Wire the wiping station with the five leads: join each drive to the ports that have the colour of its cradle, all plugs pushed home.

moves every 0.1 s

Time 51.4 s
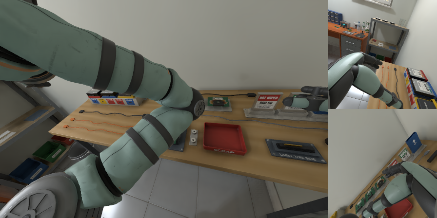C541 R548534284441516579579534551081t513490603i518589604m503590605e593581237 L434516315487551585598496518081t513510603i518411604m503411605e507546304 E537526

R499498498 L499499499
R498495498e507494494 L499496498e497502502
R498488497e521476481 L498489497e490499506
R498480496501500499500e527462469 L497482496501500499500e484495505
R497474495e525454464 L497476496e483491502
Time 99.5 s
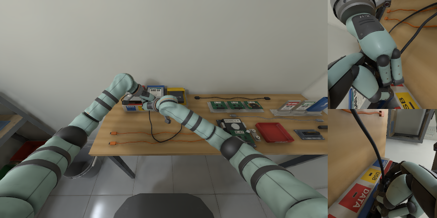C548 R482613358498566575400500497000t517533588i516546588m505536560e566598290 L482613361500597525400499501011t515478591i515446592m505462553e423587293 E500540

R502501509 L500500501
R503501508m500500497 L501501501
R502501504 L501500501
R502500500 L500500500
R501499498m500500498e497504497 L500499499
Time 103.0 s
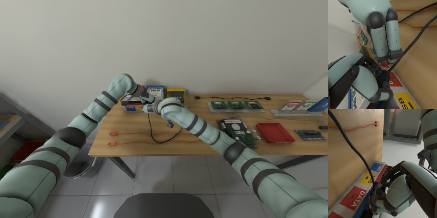C548 R485606347498567574400500498007t515525590i515553592m505536562e570601286 L482614359500597525400499502011t514478591i515446592m505462553e422587291 E500540

R533486486495500500500
R538491490492500500500
R540495492490500499500
R535497493491500499500
R526497496493500500500
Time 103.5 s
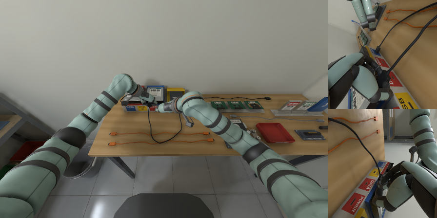C548 R504603342499576565400501498007t515525590i515553592m505536562e586597284 L482614359500597525400499502011t513478591i515446592m505462553e422587291 E500540

R515498497
Lt501490495
hold
hold
hold
R501498500499501500500 Lt501495498i501506497
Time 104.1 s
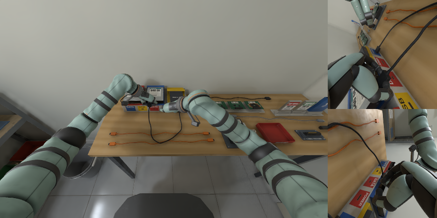C548 R508603341499578562400500498007t515525590i515553592m505536562e589596283 L482614359500597525400499502011t514478591i515446592m505462553e422587291 E500540

R501497500497503500500 Lt499500500i500501500
R500495501495505500500 Lt500501500i500499500
R500495502494506500500 Lt499502500i500498500
R500495502493506501500e492496506 L500496499t499502500i500498500
R500494502493507501500 L500493499t499503500i500497500
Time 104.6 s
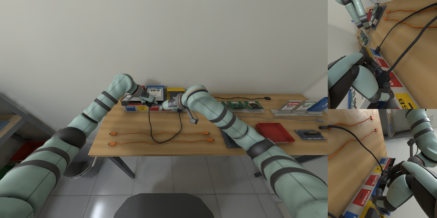C548 R508601342504584554400500507007t515525590i515553592m505536562e587594286 L482613359500597525400499502014t514480592i514444592m505462553e422587291 E500540

R500495501495505500500 L499486498t499506499i499493499m500501503
R500496500497503500500 L497480496t500503499i499494499m500501506
L492477492502498500500m500501506
L488477487505497500500i500499500m500500505
R500499499 L483483480508495501500m500500504
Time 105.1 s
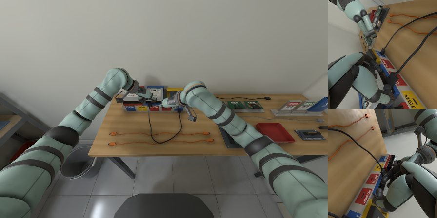C548 R508601343506587549401500512007t515525590i515553592m505536562e585592288 L479604356499596529400499499021t513484591i514437591m505464560e416584290 E500540

L479490475511493501500
L478494473513493500500e471518471
L479496473513493500500e475518470
L484497480509495501500e482512477
L491498488505497500500
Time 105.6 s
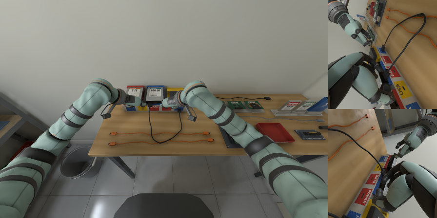C548 R508600343506587549401500512007t515525590i515553592m505536562e586592288 L468600343493587548401499487021t513484591i514438592m505464562e401592276 E500540

L496499494503498500500
hold
hold
hold
hold
R505498499500502500500t500497500i500503500 L500498499499499500500
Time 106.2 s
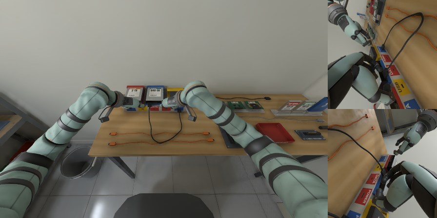C548 R508601343506587549401500512007t515525590i515553592m505536562e586592288 L467600342492586550401500485021t513484591i514438592m505464562e400593273 E500540

R511497500500504500500t499492501i499508500 L500498500499497500500
R521497504499507501500t499491501i499508500 L500497504499493499500
R532496508499511502500t499494500 L500496509499489499500
R541496513499515502500 L500496514498485499500
R547496517498517501500e519497491 L499496517498483499500
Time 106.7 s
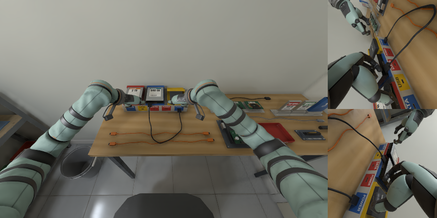C548 R522600347513588546404499529020t513517591i514562592m505536562e594591285 L466600346486588546405501469021t513484591i514438592m505464562e402591276 E500540

R550496519498518501500e518497492 L498496518498482499500
R550496519498519501500e518495492 L499496518498482498500
R550496518498519501500e516494493 L498496518499482498500
R550496518498518501500 L498496518499482499500
R550497518498518501500 L498496518498482499500
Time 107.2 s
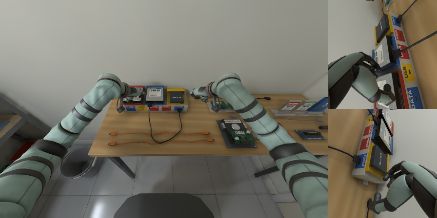C548 R550598358525590535420498560020t513517591i514562592m505536562e603588281 L464599357474590535421501438021t513484591i514438592m505464562e409589283 E500540

R550496519498518501500 L498495519498482498500
R550496519499518501500 L498496519498482498500
R548496518499518501500 L498497518498483499500
R544496516498517501500 L498496516499484499500
R538496513499514500500 L498496513499486499500
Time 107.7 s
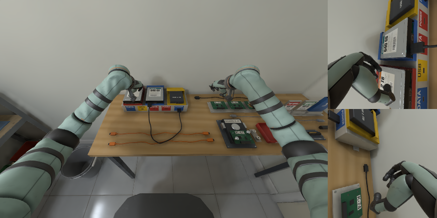C548 R575597367531592523442499582020t513517591i514562592m505536562e608583280 L463597366468592522444500417021t513484591i514438592m505464562e418586290 E500540

R525496509500510500500 L498497509499491499500
R515497505500506500500 L498498505500494500500
hold
R501498499 L499498499
R499498499
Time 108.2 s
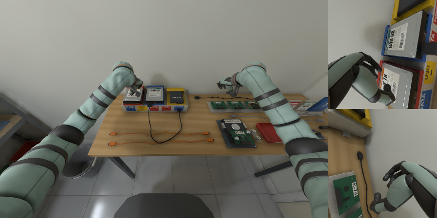C548 R586597371533593518454500589020t513517591i514562592m505536562e609581280 L462597370466592517455499411021t513484591i514438592m505464562e421584292 E500540

hold
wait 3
R498498499 L499498499
hold
hold
hold
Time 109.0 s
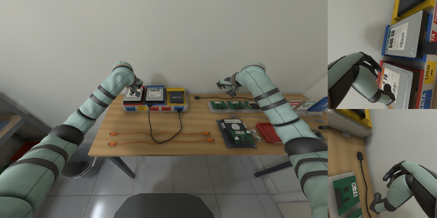C548 R585597371533593518454500589020t513517591i514562592m505536562e609581280 L462597370466592517455499411021t513484591i514438592m505464562e421584292 E500540

B500498500
B501492500
B502482500
L503498499500500500500 B503472500
B504464501
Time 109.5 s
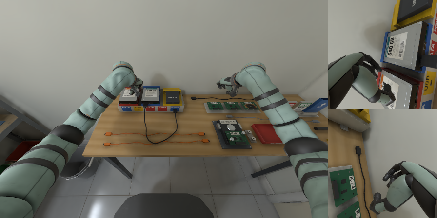C548 R586596371534592518454500589020t513517591i514562592m505536562e611581281 L463597370467593517455500411021t513484591i514438592m505464562e423584292 E500540

R505500499 B504457501
B505450500
B506444500
B506439500
B506435500
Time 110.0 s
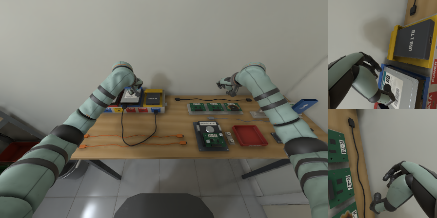C548 R585597371533593518454500589020t513517591i514562592m505536562e606581280 L462597370466593517455500411021t513484591i514438592m505464562e418584292 E500540

L502498499 B507433501
B507433501
B507434500
B507435500
B506438501
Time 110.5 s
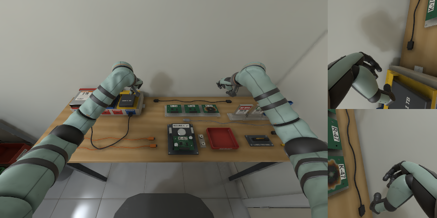C548 R585597371533593518454500589020t513517591i514562592m505536562e605581280 L462597370466593517455500411021t513484591i514438592m505464562e417584292 E500540

B506443501
B505449500
B504456500
B504463500
B503471500
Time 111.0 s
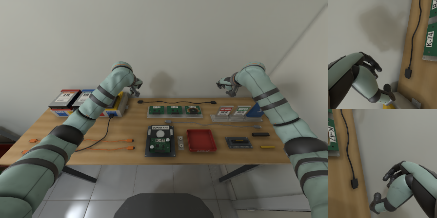C548 R584597371533593518454499589020t513517591i514562592m505536562e608581281 L461597370466592517455500411021t513484591i514438592m505464562e419584292 E500540

B502480500
B501490500
hold
hold
hold
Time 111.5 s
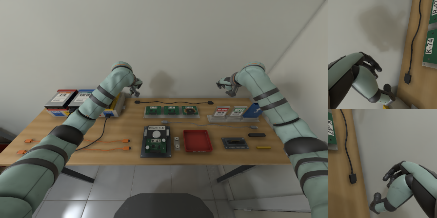C548 R585597371533593518453500589020t513517591i514562592m505536562e609581281 L462597370466593517455500411021t513484591i514438592m505464562e420584292 E500540

hold
hold
hold
hold
hold
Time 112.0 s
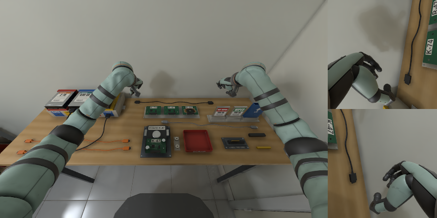C548 R585597371533593518454500589020t513517591i514562592m505536562e609581280 L462597370466593517455500411021t513484591i514438592m505464562e420584292 E500540

R498500500500502500500 L498500500500498499500
R497502502500504501500 L498503502500496499500
R496506505500506502500 L498507506500494498500
R495510507499509503500 L497510509499491497500
R493512509499512504500 L495513511499488497500
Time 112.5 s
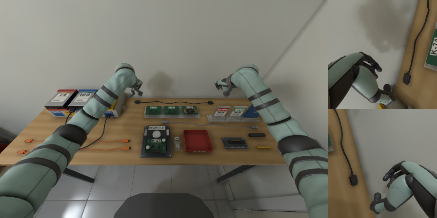C548 R583601374531594513465499594020t513517591i514562592m505536562e606582282 L461601373468594511466500406021t513484591i514438592m505464562e423585293 E500540

R492514510499514504500 L495515512500486496500
R492515510499515504500 L494515513500486496500
R492515510500514504500 L494515513500486496500
R493517509500513503500 L494517512500487496500
R495519508499512503500 L495519510500488496500
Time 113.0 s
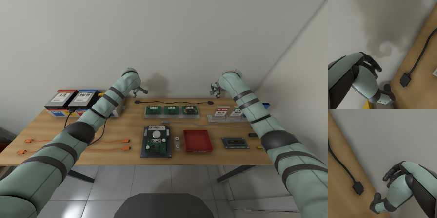C548 R579611380526596503491500600020t513517591i514562592m505536562e596585287 L458611381473596503492500400021t513484591i514438592m505464562e429584294 E500540

R497520506499509503500 L494520507500491497500
R499520504500506501500 L495519504500494498500
R501515501501503500500 L496515501
R501510499 L497510500500499500500
R501504498500500500500 L498504499
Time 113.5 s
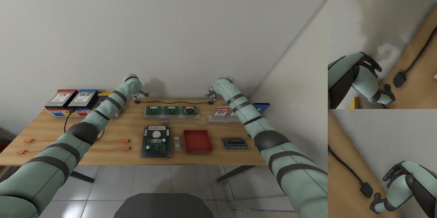C548 R580620382525597500499500600020t513517591i514562592m505536562e592587288 L456620383475597500500500400021t513484591i514438592m505464562e432586294 E500540

hold
hold
L500499498
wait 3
R500498499
L500498498
hold
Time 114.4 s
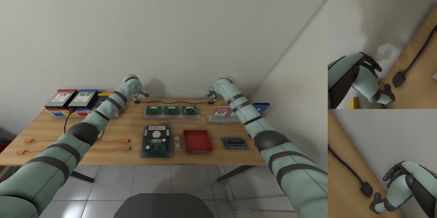C548 R580620382525597500499500600020t513517591i514562592m505536562e592587288 L456621383476597500500500400021t513484591i514438592m505464562e432586294 E500540

L500498499
hold
R500500498 L500500499
R500503499500501500500 L500503498
R500508499 L500508499
R499513499 L500514500500501500500
R500516500500501500500 L501517499
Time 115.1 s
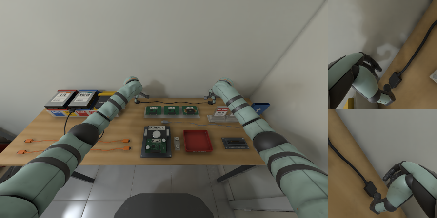C548 R580625382524597500500500600020t513517591i514562592m505536562e592588288 L457625383475597500500500400021t513484591i514438592m505464562e433587294 E500540

R501516500 L500516499
R501514499 L499513499501501500500
R500510499 L499509499
R500505498 L499505498
R500502498 L499502498
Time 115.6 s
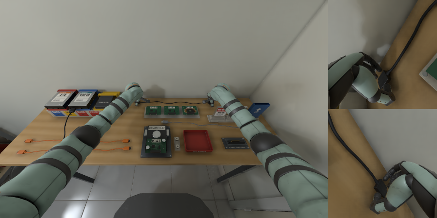C548 R580632382524597500500500600020t513517591i514562592m505536562e590590288 L457632383475597501498500400021t513484591i514438592m505464562e433588293 E500540

hold
hold
Rt500503500i500497500 Lt500497500i500503500
Rt501505500i501495500 Lt501495500i501505500
hold
Ri501495500 Lt501497500i501505500
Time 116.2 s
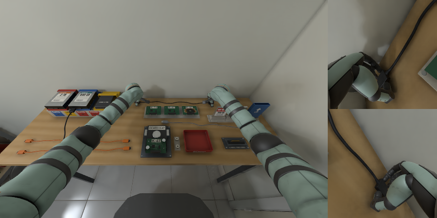C548 R580633382524597500500500600015t514520591i514559591m505536562e590590288 L457633383475597501498500400016t514481591i514441591m505464562e433589293 E500540

Rt500502500i500495501 Lt500498500i500505500
Rt500502500 Lt500498500i500505500
Rt500500499i500499499 Lt500502500i500501500
Rt500504498i501495497m500500498 Lt500497498i500503498m500500499
Rt501508496i502491495m500500497 Lt500493497i501507496m500500497
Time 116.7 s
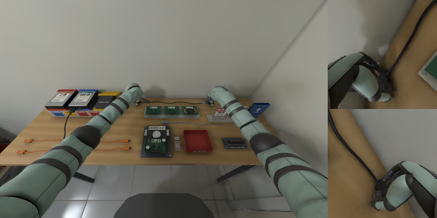C548 R581633382524597500500500600012t514521590i515555591m505536562e590590288 L457633383475597501498500400013t514480590i515445591m505464562e433589293 E500540

Rt501509497 Lt501490496i502509495
Rt501507498i501493498m500500497 Li502509496m500500497
Rt500504499i500495499 Lt501490497i502511496m500500497
Rm500500497
R500497499i501495498 L500497499t501490496m500500497
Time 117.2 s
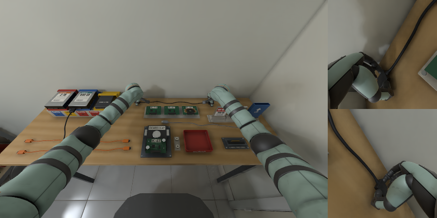C548 R581633382524597500500500600011t515522591i515555592m505537557e590590288 L457633383475597501498500400011t514478591i515446592m505464557e433589293 E500540

R500494499m500500497 L500495499
R499488499 L500488499
R498481498 L500480498i502511494m500500498
R498471498m500501498 L500470498
R498462499 L501463498
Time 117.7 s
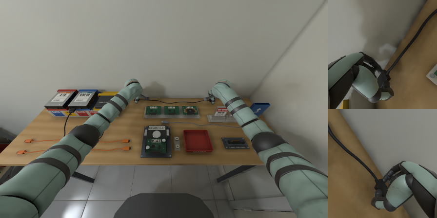C548 R580625382525597500500500600011t514522591i515555592m505537554e591588288 L457625383476597501498501400010t515478591i515446592m505463554e432587293 E500540

R498457499 L502459498m500499499e499484508
R498457499 L502457499
R498456499 L501456499
R498457498 L501457498
R498456498 L501456498
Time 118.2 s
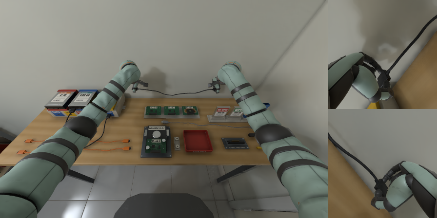C548 R579602382524597500500500600011t514522591i515555592m505538553e592581292 L458602383476597501498501400011t515478591i515446592m505463553e432579297 E500540

R497457497 L501458497
R494465491500497500500e502487505 L499465490500503500500
R489475482500493500500 L496474480500507500500
R482485471500489500500t500504498i501494497 L493486469500511500500
R477494462500485500500t500506498i501493497 L490495460499514500500e473521485
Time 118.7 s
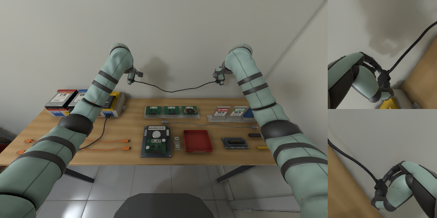C549 R574586375524597503490500600011t514522591i515555592m505538553e594578292 L457586375476597504488501401011t515478591i515446592m505463553e428579296 E500540

R476499458500483500500t500507497i501492496 L489499456499515500500
R475501457499482501500t500508497i501491496 L489501455499516500500
R475501457499482501500t500509496i502490495 L490502455499517500500
R475501457499483500500t500510496i502489495 L490502456499516500500
R476501458499483500500t501510496 L490502457499515500500
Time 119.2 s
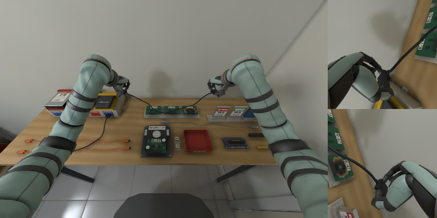C548 R561586352522597511458499591011t514522591i515555591m505538553e602586283 L452586352478597511459501409011t515478591i515446592m505463553e412590285 E500540

R478501462499484501500 L490501460498515500500
R483501471498488501500 L493501469498511500500
R489501481498493501500 L496501480499507500500
R495500491499496501500 L498500491
Rt500508497i502491496 L499499497499501500500
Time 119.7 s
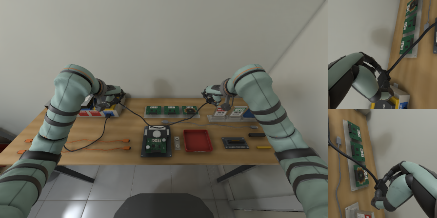C548 R554587340520597515442499582011t515522591i515554591m505538553e606588279 L449587339480597515444501417011t515478591i515446592m505463553e403593277 E500540

Rt500505498i501494497
Rt500504498i501495498
hold
hold
B500502500
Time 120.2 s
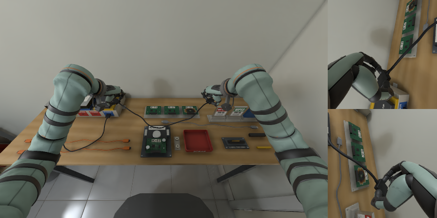C548 R554587340519597514442500581011t515522591i515555592m505538553e606588279 L448587338480597514443500418011t515478591i515446592m505463553e403592277 E500540

B500507500
B499515500
B499524500
B499532500
B498539501
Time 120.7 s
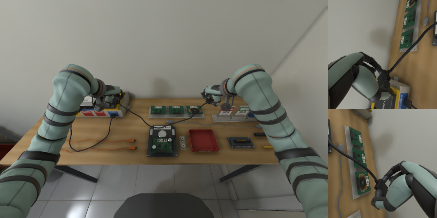C548 R553587340519597514442499581011t515522591i515555592m505538553e604588279 L448587338479597514443500418011t515478591i515446592m505463553e402592277 E500540

B497546501
R499498498 B498552500
B498557500
B497561501
B497565501
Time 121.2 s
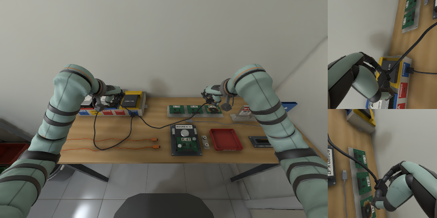C548 R554587339519597514442500581011t515522591i515555592m505538553e605588279 L448587338480597514443500418011t515478591i515446592m505463553e402592277 E500540

B497567501
L499499499 B497569501
B497570501
B497568501
B497567501
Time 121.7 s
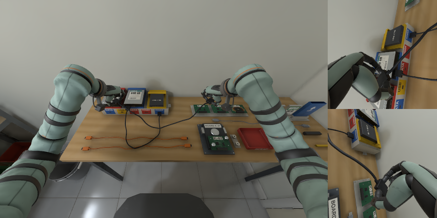C548 R554587339519597514442500581011t515522591i515555592m505538553e602588279 L449587338480597514443500418011t515478591i515446592m505463553e400592277 E500540

B497565501
B497561500
B497557500
B497552501
B498546501
